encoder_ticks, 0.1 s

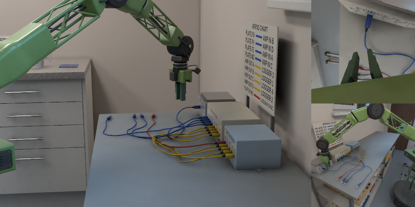R joints -4 58 68 0 54 15, 1069 70 73, 1 0 -100, -19 -98 0, 24. Torso joints 658. Base. Camera -442 -1418 538, 66 72 -22, 74 -68 -1
2003,2707,2820,2046,2660,2218,24,658,0,0,2048

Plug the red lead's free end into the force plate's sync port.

1988,2683,2879,2048,2630,2078,24,658,0,0,2048
